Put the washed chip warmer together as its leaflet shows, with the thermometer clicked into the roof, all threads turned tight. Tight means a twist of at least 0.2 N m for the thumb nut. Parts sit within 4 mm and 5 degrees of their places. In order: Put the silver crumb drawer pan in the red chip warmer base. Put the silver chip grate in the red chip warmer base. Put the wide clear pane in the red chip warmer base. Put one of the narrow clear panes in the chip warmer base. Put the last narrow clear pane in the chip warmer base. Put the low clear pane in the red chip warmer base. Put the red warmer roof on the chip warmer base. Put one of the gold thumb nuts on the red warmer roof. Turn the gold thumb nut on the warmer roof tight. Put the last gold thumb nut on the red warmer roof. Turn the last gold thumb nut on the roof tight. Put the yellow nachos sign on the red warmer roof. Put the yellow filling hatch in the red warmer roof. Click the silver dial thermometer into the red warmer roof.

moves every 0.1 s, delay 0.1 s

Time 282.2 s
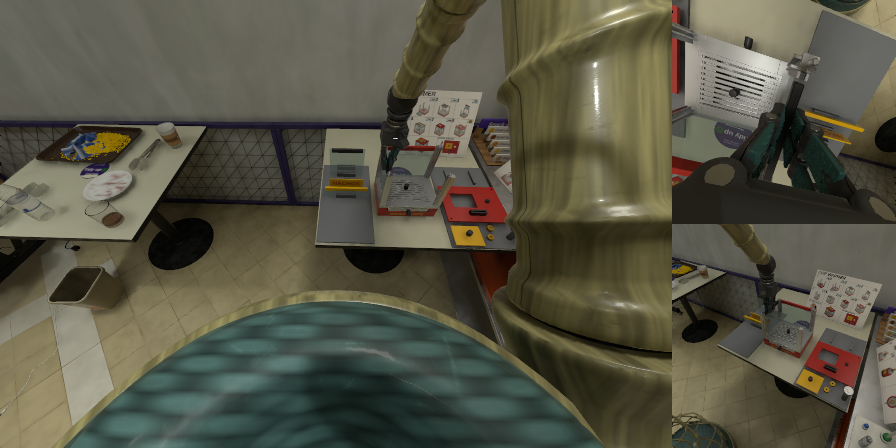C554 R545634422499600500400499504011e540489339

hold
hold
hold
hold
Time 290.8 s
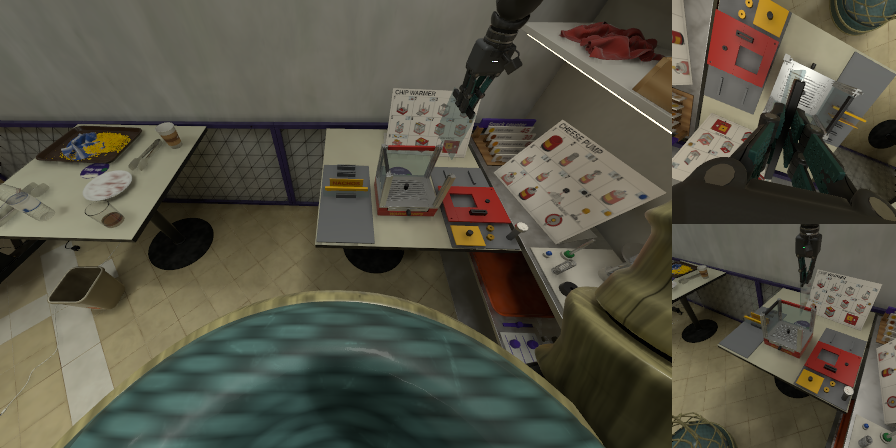C554 R597582419499600507400499498010e573467312

R508515496500505500500
R502512499
R499510500
R499509499
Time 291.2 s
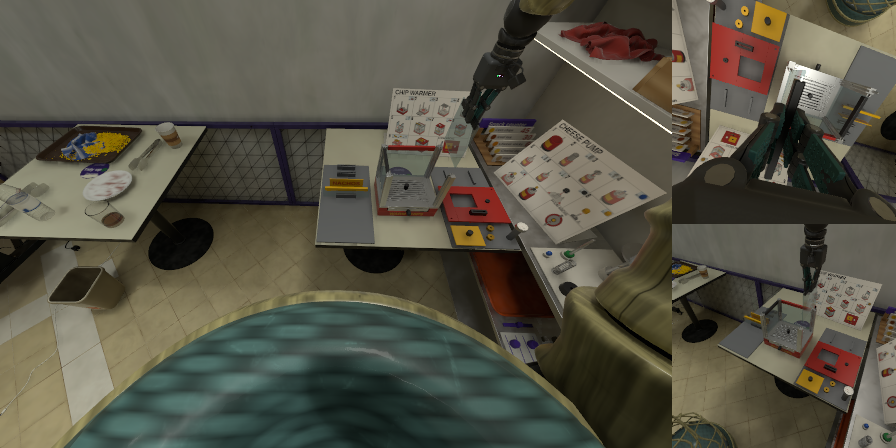C554 R600589418500600507400499504010e574468314

hold
hold
hold
R499499500
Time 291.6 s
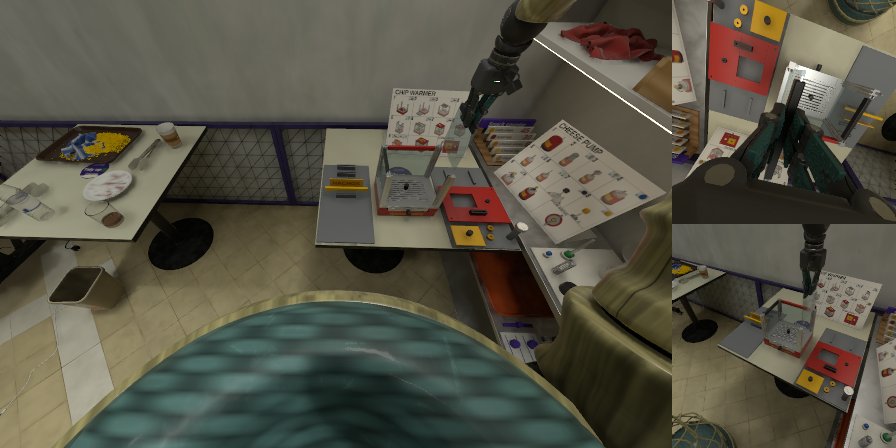C554 R600590418500600507400499504010e574468315

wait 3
R500500500
R500502500
R500504500
R499505500501500500500
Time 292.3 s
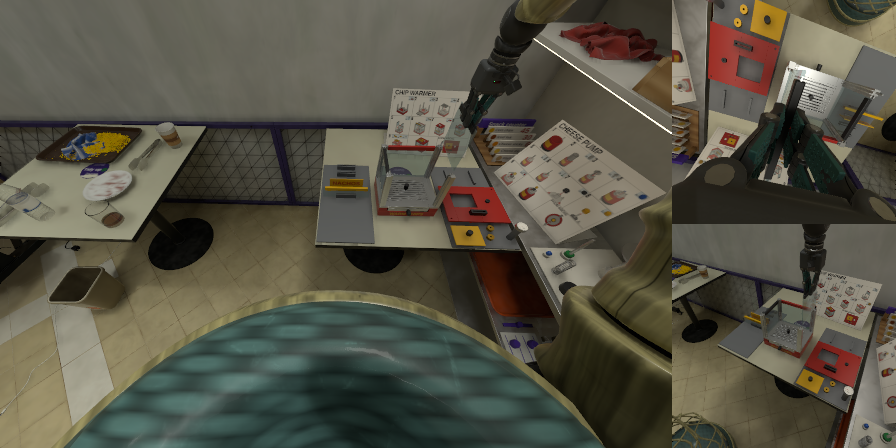C554 R601591418500600507400499504010e575469315

R499504500
R499504500
R499504499
R500504499
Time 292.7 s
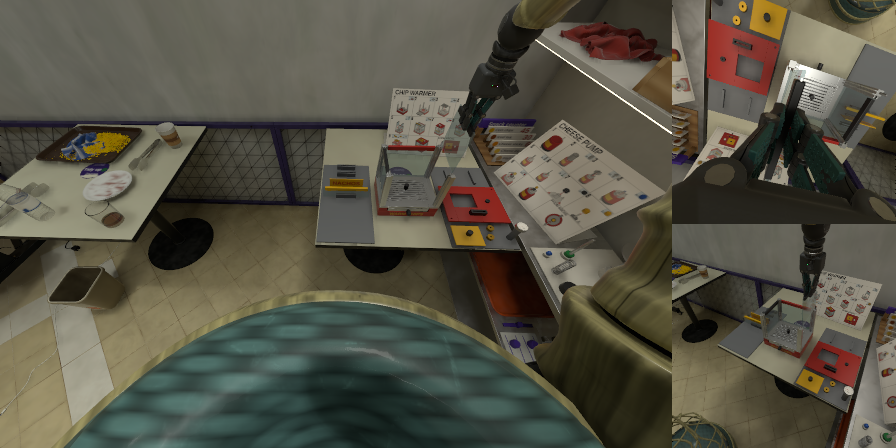C554 R600593418500600508400499504010e575470316

R500504498
R500503497
R499502498499500500500
R499501501497500500500
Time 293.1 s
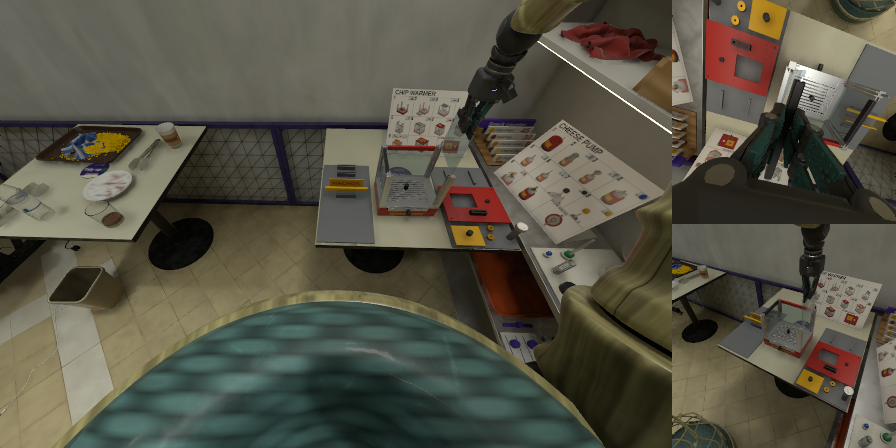C554 R600595417499600508400499504010e575470316

R500502504497500500500
R500503504497500500500
R500502504497500500500
R499501503497500500500
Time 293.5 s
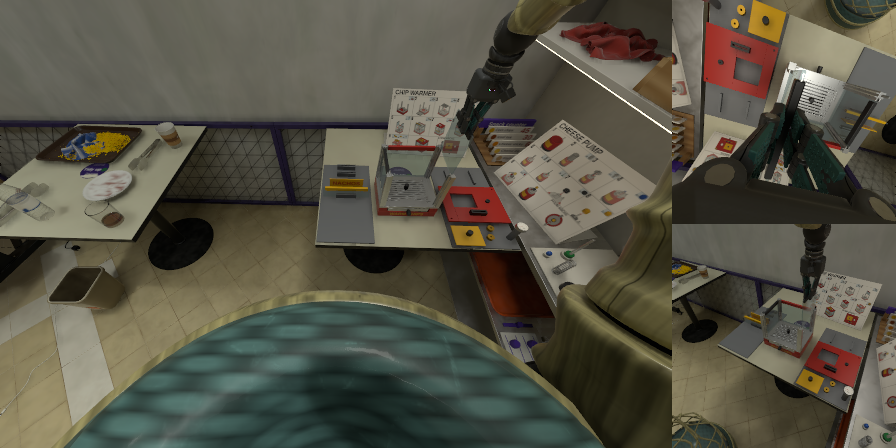C554 R601596419499600503400499504010e575473320

R499501503498500500500
hold
hold
hold
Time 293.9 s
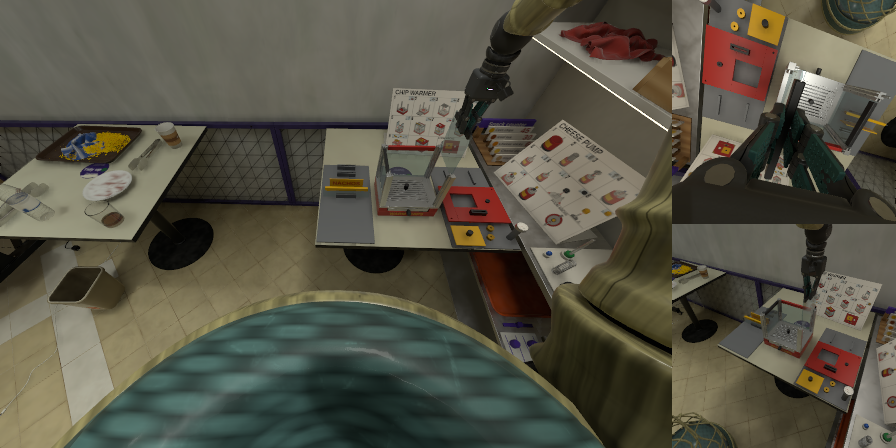C554 R601597420499600501400499504010e575474321

hold
R500512500
R500525500
R500538501
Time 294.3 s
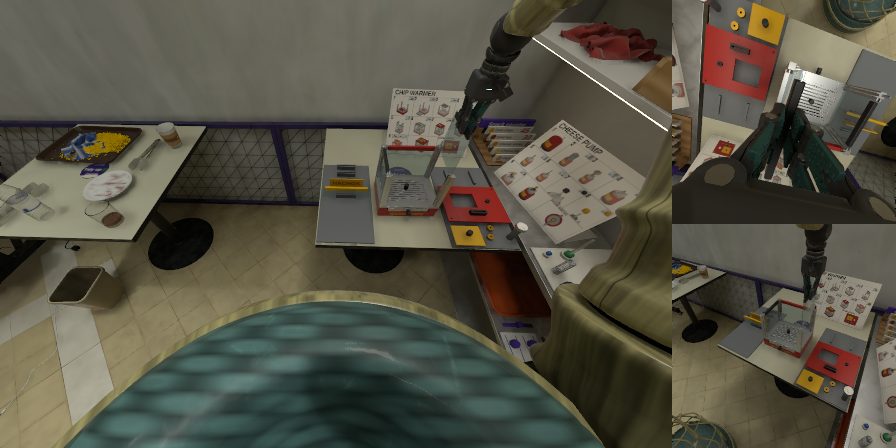C554 R601602420499600501400499504010e575476324

R500544501
R500546501
R500545500
R500540500
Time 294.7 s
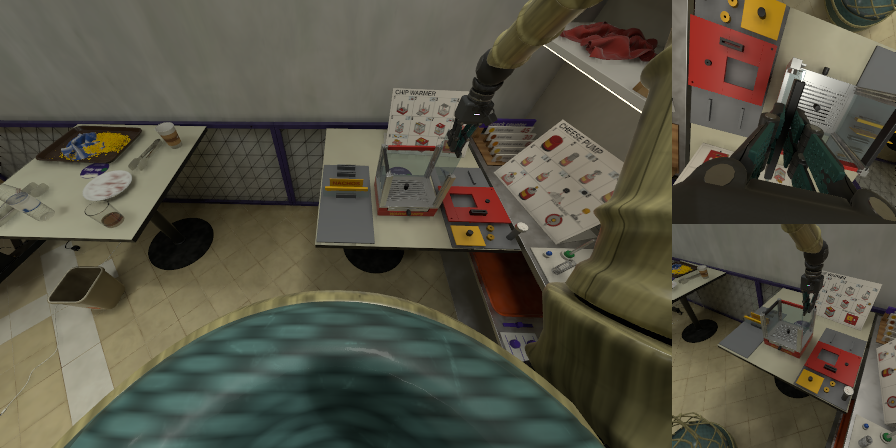C554 R601619420499600501400499504010e578485332

R500533501
R499522501
R499513501
R499508500
